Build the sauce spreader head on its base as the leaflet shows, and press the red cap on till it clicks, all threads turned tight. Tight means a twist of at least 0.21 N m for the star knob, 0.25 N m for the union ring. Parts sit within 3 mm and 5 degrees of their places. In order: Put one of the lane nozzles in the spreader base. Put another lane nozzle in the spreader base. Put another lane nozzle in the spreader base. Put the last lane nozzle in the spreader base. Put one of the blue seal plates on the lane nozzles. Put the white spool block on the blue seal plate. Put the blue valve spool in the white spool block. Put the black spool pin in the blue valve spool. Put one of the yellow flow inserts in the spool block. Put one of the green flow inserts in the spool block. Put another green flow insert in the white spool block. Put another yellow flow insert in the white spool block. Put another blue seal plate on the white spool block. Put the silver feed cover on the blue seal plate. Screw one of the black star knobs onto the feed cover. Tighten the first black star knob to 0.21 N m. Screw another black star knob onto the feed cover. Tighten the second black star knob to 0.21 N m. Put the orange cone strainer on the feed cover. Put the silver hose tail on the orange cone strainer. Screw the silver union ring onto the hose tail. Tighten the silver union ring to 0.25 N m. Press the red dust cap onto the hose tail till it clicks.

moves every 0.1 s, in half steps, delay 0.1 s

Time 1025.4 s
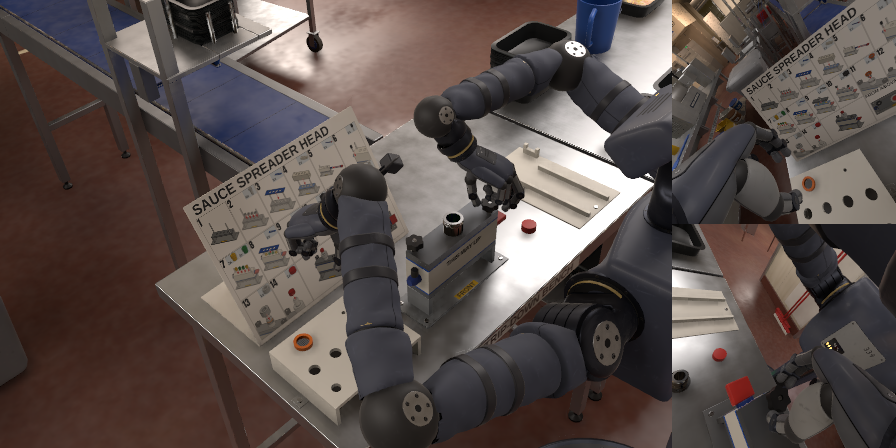C541 R553724515500600500598500479035t515521624i523572625m507572625r490540566l479539559e592680558 L476704464500600500579500438044t515483624i524424625m506424625r490460566l478461559e502686374

R500500500t499499500i500496500m500496500
Ri500496500m500496500
Ri500496500m500496500
R500498500500514500500t500499500i500496500m500496500
R500500500500540500500i500496500m500496500e520492514
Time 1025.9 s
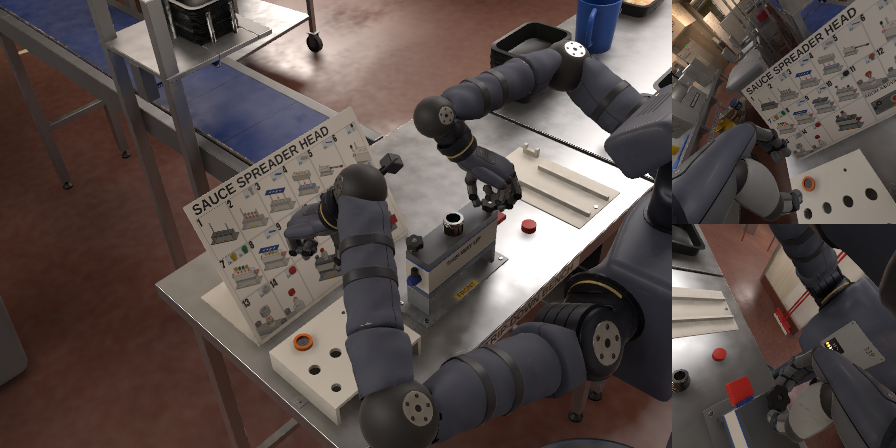C541 R553724515500600500598500479030t515521624i524567625m507566625r490540566l479539559e592680558 L476704464500600500579500438044t515483624i524424625m506424625r490460566l478461559e502686374

R501500502500570500500i500501500m500499500
R501500502501596502500t501511499i499496499m499497499r500500499l500500499e559488540
R500500500499610503500t502520496i499492498m499492497r500500497l501500498
R500500500498614501500t502526493i498488497m499488495l501500497e581526560
R503500501498616501500i498489496r500500497
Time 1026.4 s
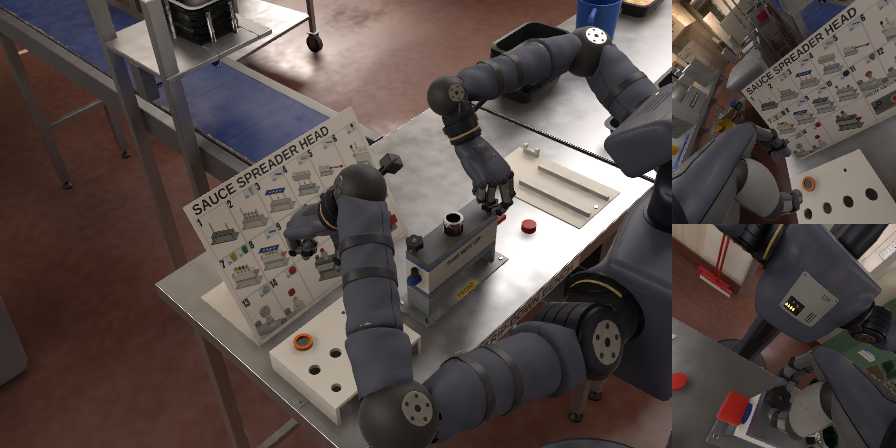C541 R553724515500600501554501416025t515524624i524564625m506565625r490540564l479539558e604678566 L476704464500600500579500438044t515483624i524424625m506424625r490460566l478461559e502686374

R503500501498616501500t503526492i498487496m500486495r500500497l501500497
R502498499500616500500r500500497e604470522
R503498501500614500500m499485494r500500497l500500498
R503500501501610502500t506525492r500501497l500500498e593438487
R503500501499606503500
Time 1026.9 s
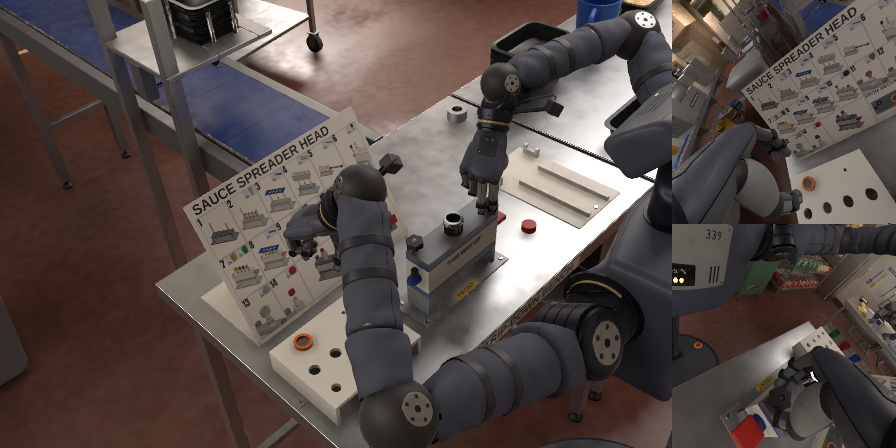C541 R553725515501600500453501412024t512525624i524563625m506565625r490540559l479539554e628676575 L476704463500600500579500439044t515483624i524424625m506424625r490460566l478461559e502686374

R504498501499600503500e564402443
R504500501500594500500r499501498l500501499
R504500499502590499500e527372382
R506500498502586499500
R506500498502582499500t505524493i498486495r500501499l500501499e500384325
